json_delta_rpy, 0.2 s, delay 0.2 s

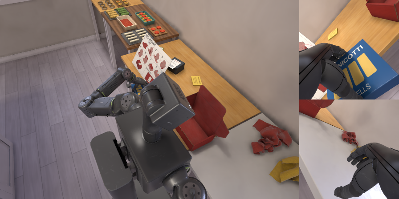R 277 -426 937, 31 19 -93, 81 45 36, 60, tips 12 3 104, 18 76 106, 4 75 105, -10 76 102, -23 75 92. L 249 515 970, 0 0 -100, -98 18 0, 81, tips 13 17 100, 18 -95 101, 3 -94 103, -10 -94 100, -23 -88 86. Base. Camera -107 -262 1884, 31 56 -77, 88 -47 1

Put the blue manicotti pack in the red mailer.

{"right": {"position": {"x": -0.4, "y": 0.0, "z": 0.1}}, "left": {"position": {"x": 29.0, "y": -45.4, "z": -0.9}, "rotation": {"roll": -0.6, "pitch": -0.4, "yaw": -12.6}}}
